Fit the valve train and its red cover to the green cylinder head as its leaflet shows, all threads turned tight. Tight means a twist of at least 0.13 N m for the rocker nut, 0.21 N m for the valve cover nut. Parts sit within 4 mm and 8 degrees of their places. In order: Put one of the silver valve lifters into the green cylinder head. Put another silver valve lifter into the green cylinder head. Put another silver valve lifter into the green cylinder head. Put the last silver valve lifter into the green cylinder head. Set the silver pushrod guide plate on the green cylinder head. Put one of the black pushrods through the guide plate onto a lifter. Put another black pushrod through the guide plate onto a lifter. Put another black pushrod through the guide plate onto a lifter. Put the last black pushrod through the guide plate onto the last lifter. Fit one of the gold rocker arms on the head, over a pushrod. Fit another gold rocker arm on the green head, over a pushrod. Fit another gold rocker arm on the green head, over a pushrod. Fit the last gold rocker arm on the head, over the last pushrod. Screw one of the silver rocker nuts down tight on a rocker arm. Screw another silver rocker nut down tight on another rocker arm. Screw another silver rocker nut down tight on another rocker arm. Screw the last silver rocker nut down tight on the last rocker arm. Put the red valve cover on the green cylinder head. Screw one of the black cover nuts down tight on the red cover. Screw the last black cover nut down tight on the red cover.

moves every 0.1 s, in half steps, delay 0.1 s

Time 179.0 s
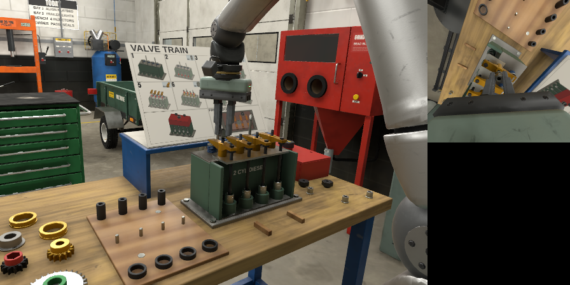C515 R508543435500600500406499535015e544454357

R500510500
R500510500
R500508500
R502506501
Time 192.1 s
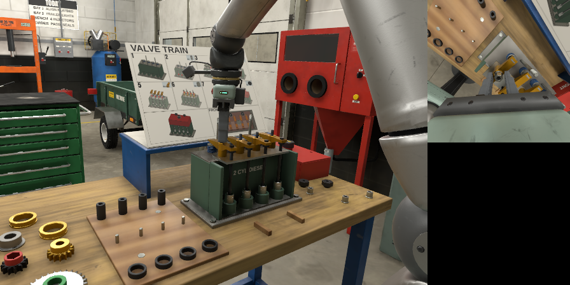C515 R508546435500600500500500600025e538455356

R500500500500398500500
R500500500500396500500
R500500500500396500500
R500500500500404500500
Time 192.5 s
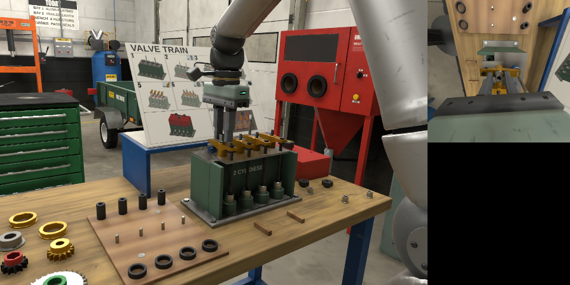C515 R508546435500600501428500569025e542454357

R502500501500436500500
R500500500500470500500
R498500499500490500500
hold
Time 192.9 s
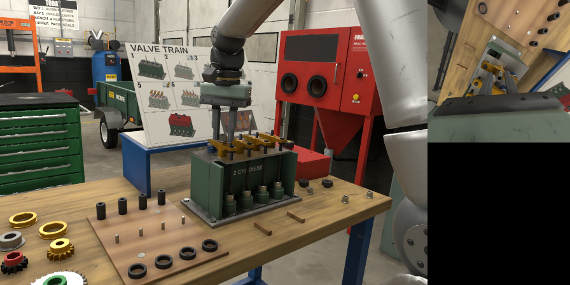C515 R508546435500600500406500535025e544454358

hold
R500500500500500500474
hold
hold
hold
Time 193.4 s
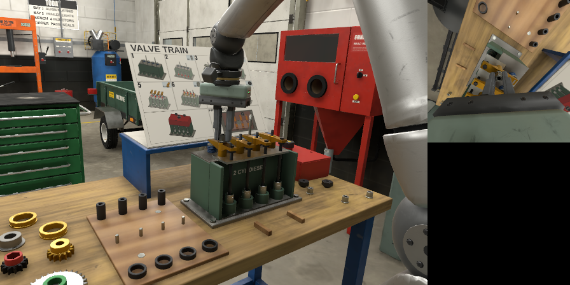C515 R508546435500600500406500534015e544454358

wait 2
R501500498500546500500
R500500500500590500500
R500500500500602500500
R500500500500602500500e480502490
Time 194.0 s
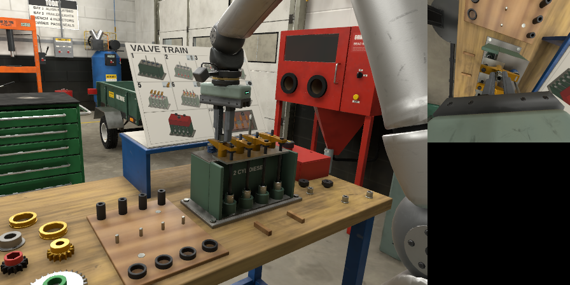C515 R508546435500600501423500564015e543454358

R502500501500604500500
R502500501500604500500
R502500501502604501500
R502500501502602501500
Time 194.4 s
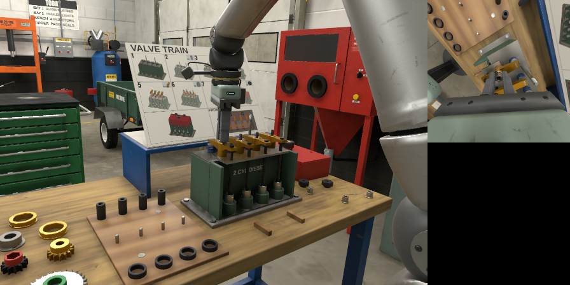C515 R508547435500600500492500600015e539455356

R502500501500602500500
R502500501500604500500
R502500501500604500500
R502500501502604501500e479504491
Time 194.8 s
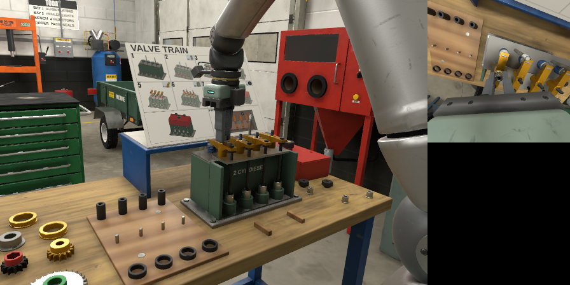C515 R508547435500600500565499576015e536455355

R502500501502602501500
R502500501500602500500
R502500501500604500500
R502500501502604501500
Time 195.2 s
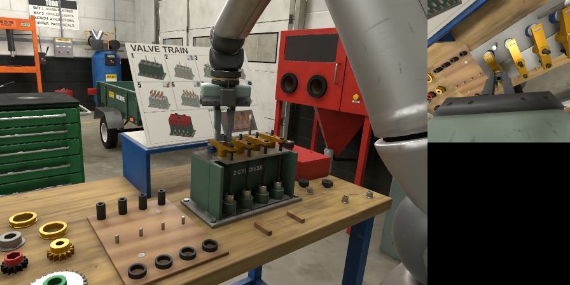C515 R508547435500600500600500506015e531456353

R502500501502604501500
R502500501500602500500e472508491
R502500501500602500500
R502500501502604501500
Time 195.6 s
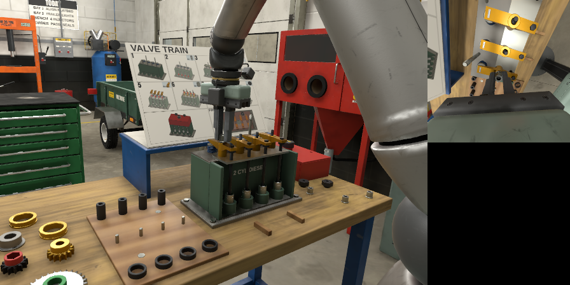C515 R508547435500600500574500433015e526458352

R503500500502604501500
R503500500500602500500
R503500500500602500500
R503500500500604500500e463518489
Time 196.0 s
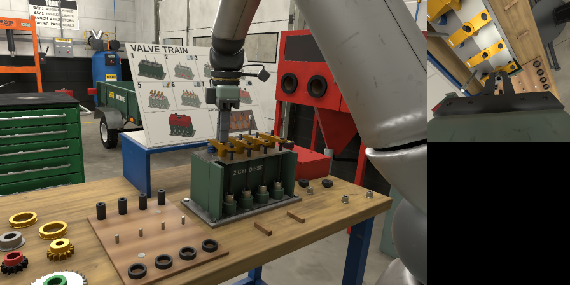C515 R508547435500600500504500400015e521460350

R503500500500604500500
R503500500500596500500
R503500500500564500500
R503500500500530500510
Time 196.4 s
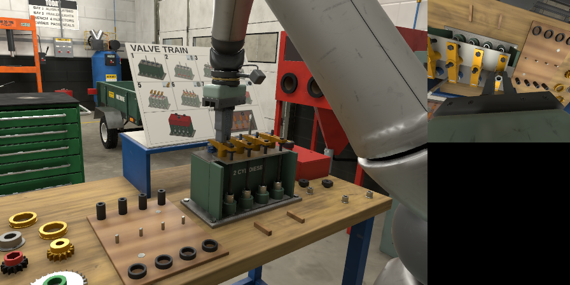C515 R508547435500600500433500426015e513464348

R503500500500510500500
R500500500500502500500
hold
R500500500500492500500
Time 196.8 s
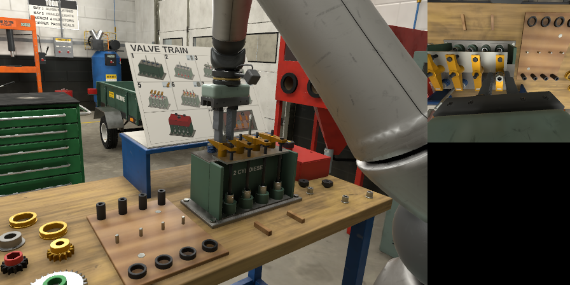C515 R509547435500600500423500436025e512465347

R500500500500454500500
R500500500500414500500
R500500500500396500500
R500500500500392500500
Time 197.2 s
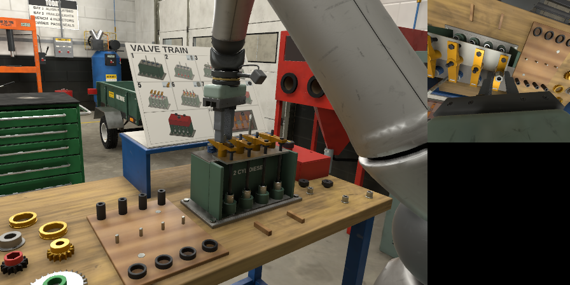C515 R508547435500600500449500414025e515462348

R500500500500394500500e528486506
R500500500501394498500
R498500499500392500500
R502500501500392500500
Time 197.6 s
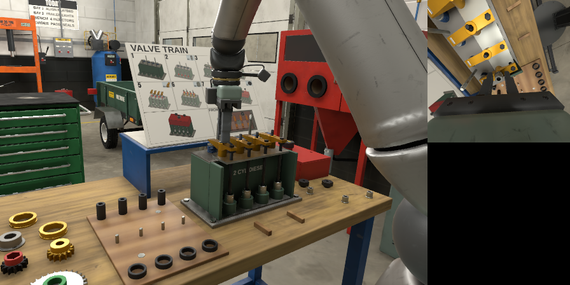C515 R508547435500600501529501404025e522459350

R500500503500394500500
R498500499500394500500
R500498500500394500500
R500498500501394498500
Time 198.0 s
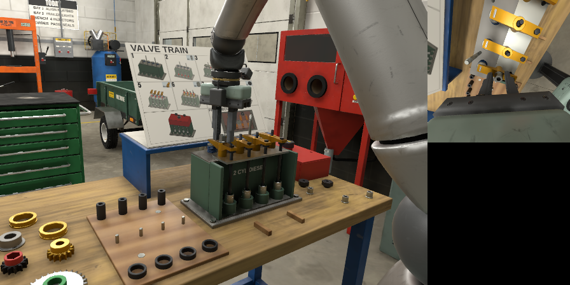C515 R508547435500600501590501457025e529457352

R499500502501392498500
R500500500498392499500
R500500500498394499500e512498507
R498502499500394500500
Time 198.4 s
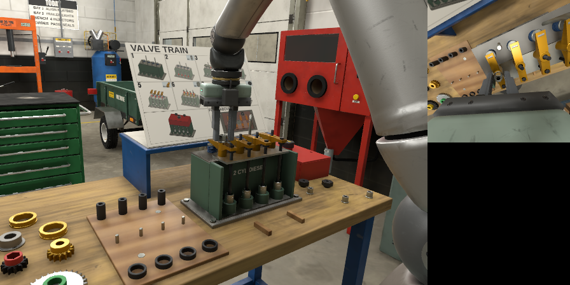C515 R508547435500600501593500537025e534456354

R498500499500392500500
R502500501500394500500
R500500500500394500500
R501500498501400498500
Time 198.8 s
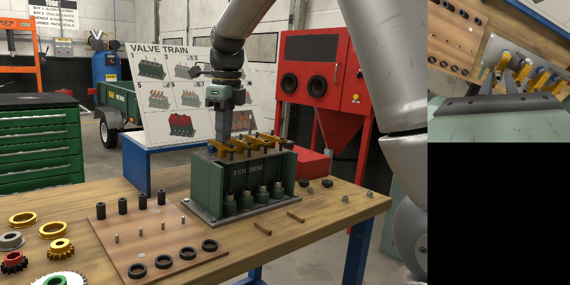C515 R508547435500600500536500593025e537455356

R501500498501432498500
R500500500500470500500
R499500502500490500500
R500500500
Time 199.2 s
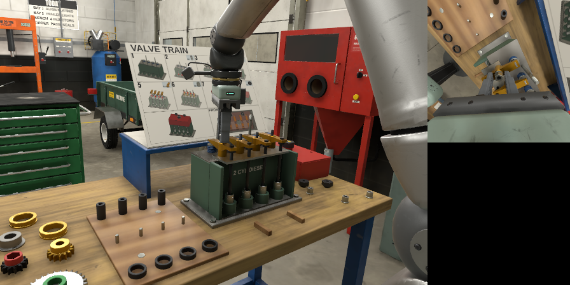C515 R508547435500600501484499599025e540455357

hold
R500500500500502500474
hold
hold
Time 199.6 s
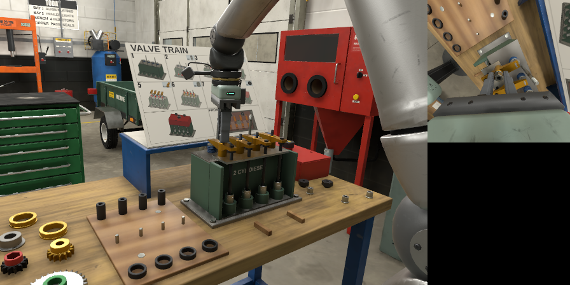C515 R508547435500600501483499599015e540455357

hold
R500500500500506500500
R500500500499544502500
R500500500499584502500
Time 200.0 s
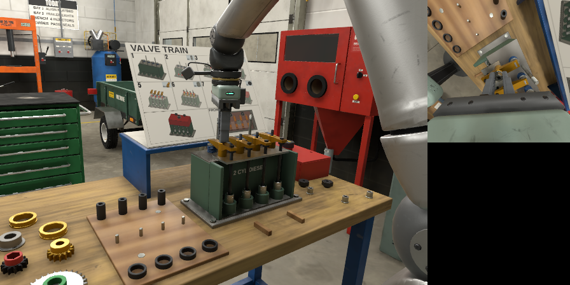C515 R508547435500600501490499599015e540455357

R500500500500600500500e479504491
R500500500500604500500
R500500500500604500500
R502500501500604500500
